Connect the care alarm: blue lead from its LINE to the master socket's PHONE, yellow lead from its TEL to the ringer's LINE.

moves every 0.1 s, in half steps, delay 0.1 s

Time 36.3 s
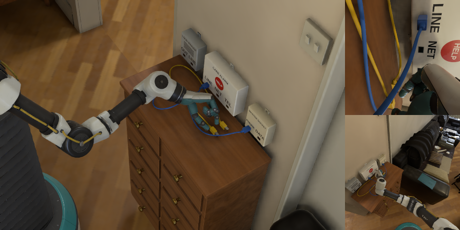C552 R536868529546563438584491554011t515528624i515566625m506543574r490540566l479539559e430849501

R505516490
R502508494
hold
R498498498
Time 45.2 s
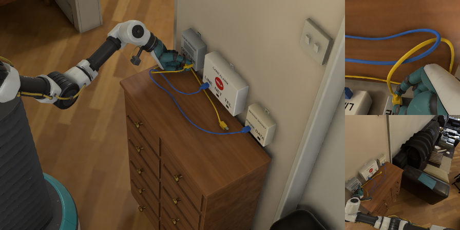C552 R517860588599508488493599510000t514536624i520557625m506545562r490543556l478542550e415846545

Rt508532484i504469483
Rt507525490i503476489
R494496502t503509497i501491497l500500499
R496496502t500499500i500501500
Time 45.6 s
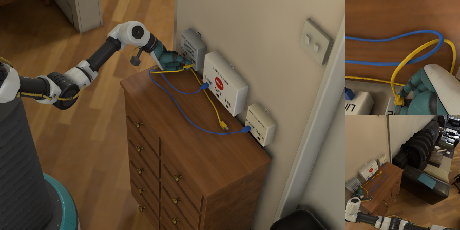C552 R517860587599508488493599510000t512536624i518557625m506545562r490543556l478542551e415846545

Rt500497500i500503500
R498496502t500496500i500505500
Rt502493500i499507500m500499505r500498504l500500501
Rt502495500i498505500m500498507r500499504l501499504
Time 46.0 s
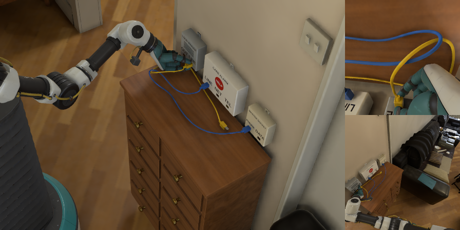C552 R517860588599508488493599510006t512532624i517562626m506545562r490543556l477542550e415845545

R490496499i498502500m500498508r500498507l501498507
R484494497t501500500m500499504r500500504l501499504
R476492499m500499503r500500503
R472488500502502500500m500500502r500500502l500500502
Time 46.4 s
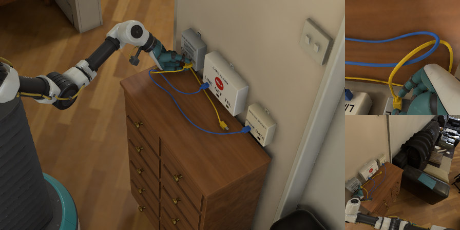C552 R515859587599508488493599510011t514528624i515566626m506542570r490541563l478540556e413847545

R466478500506504500500m500500502
R464464496510508499500m500501502r500500502
R464450492516512497500r500500502l500500501
R471444486522514495500r500499501
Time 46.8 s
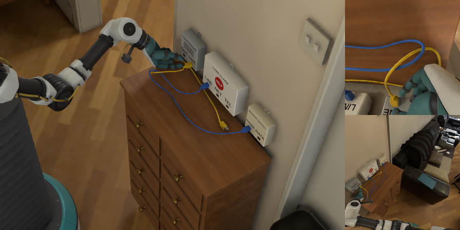C552 R509854587598509484494598516010t514529624i515566626m507542573r490541565l478540558e409849545

R483444475530518496500m500501501r500499501l501500501
R496448464536524496500
R513460453540528494500
R525476443544530493500l500499501
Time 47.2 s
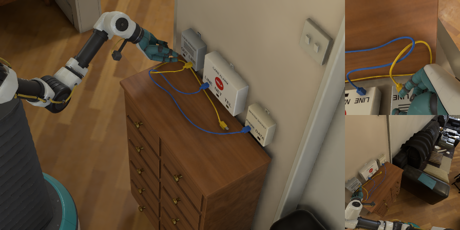C552 R506844581595511472501592539011t514529624i515565626m507543574r490540566l479540559e410850542

R538494434548532493500
R546504428550532493500
R548508427550532493500
R548508425552532493500
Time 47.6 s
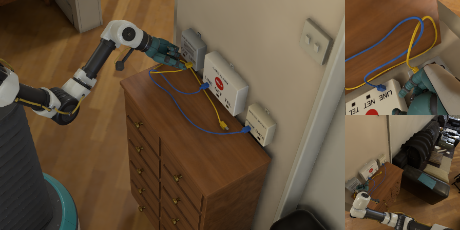C552 R515844566588519456518572567011t514529624i515565626m507543574r490540566l479539560e419852527

R550508425550532493500
R550508425550532493500
R550508425550534493500
R548508427552534493500
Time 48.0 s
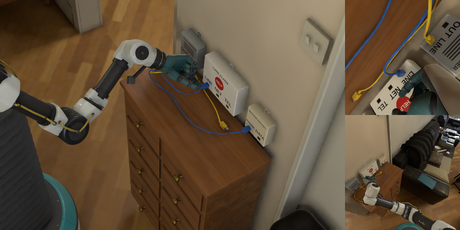C552 R526847549577534446539542582011t514529624i515565626m507543574r490540566l478539560e428850508

R546512436550530493500
R543518446546528493500
R536526462542528494500
R531528476536524496500
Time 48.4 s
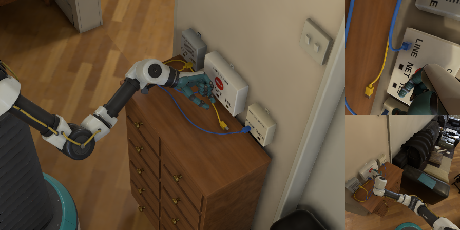C552 R535852536567550444559511580011t514529624i515565626m507543574r490540566l478539560e432846495

R523530489528518496500
R516526499522514495500
R508520504516510497500
R504510504510506499500
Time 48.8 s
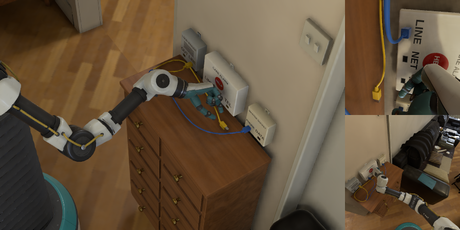C552 R540860534560560447569493572011t514529624i515565626m507543574r490540566l478539560e432846497

R500502502
hold
hold
R500502502
